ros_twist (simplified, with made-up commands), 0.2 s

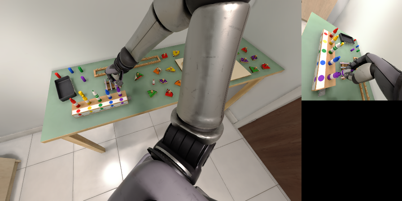R 469 -217 150, 5 1 -100, 96 28 5, 6, tips 12 29 104, 19 47 106, 5 47 105, -8 37 47. Base. Head -48 58. Camera 96 -54 579, 35 -39 -85, -75 -66 0

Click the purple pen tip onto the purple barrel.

twist: {linear: {x: 0.000, y: 0.000, z: 0.000}, angular: {x: 0.00, y: 0.00, z: 0.00}}
gripper: {position: 0.000}
thumb: {thumb_x: 0.000, thumb_y: 0.000, thumb_z: 0.000}
index: {index_x: 0.000, index_y: 0.000, index_z: 0.000}
middle: {middle_x: 0.000, middle_y: 0.000, middle_z: 0.000}
ring: {ring_x: 0.000, ring_y: 0.000, ring_z: 0.000}
cmd_vel: {linear: {x: 0.000, y: 0.000}, angular: {z: 0.00}}
head: {pan: 0.00, tilt: 0.00}
